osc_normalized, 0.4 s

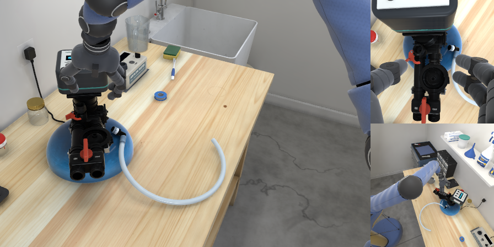R 581 -785 318, 1 -42 -91, -96 24 -12, 75, tips 0 -51 177, 15 46 178, -15 46 178. Camera 720 61 869, -35 -71 -62, -92 39 7

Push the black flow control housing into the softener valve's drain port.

[-0.013, 0.067, 0.100, 0.000, 0.000, -0.001, 0.05, 0.000, 0.000, 0.000, 0.000, 0.000, 0.000, 0.000, 0.000, 0.000]
